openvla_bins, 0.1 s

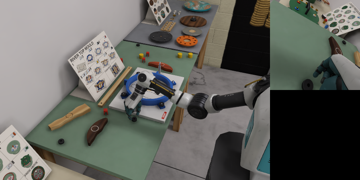R -5 140 1338, 0 79 61, -72 43 -54, 23, tips 15 20 125, 15 73 126, 7 44 74, -10 40 66, -21 39 59. Base. Camera 970, -1 -79 -61

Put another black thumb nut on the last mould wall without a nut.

128 129 129 128 128 128 61 128 128 128 128 128 128 128 128 128 128 128 128 128 128 128 128 128 128
